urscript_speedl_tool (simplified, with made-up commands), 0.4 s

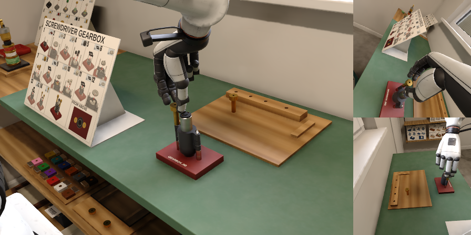R -37 410 819, 0 100 1, -41 -1 91, 34, tips 21 39 177, 33 94 178, 9 94 178, -14 57 94, -31 56 84. Base. Camera 566, -4 49 87, 100 8 0

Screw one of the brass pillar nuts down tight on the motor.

speedl(in_tool([0.001, 0.002, 0.001, 0.00, 0.01, -0.12]), a=5)
rq_move(191)
set_thumb([0.000, 0.000, 0.000])
set_index([0.000, 0.000, 0.000])
set_middle([0.000, 0.000, 0.000])
set_ring([0.000, 0.000, 0.000])
set_little([0.000, 0.000, 0.000])
set_base([0.000, 0.000, 0.000])
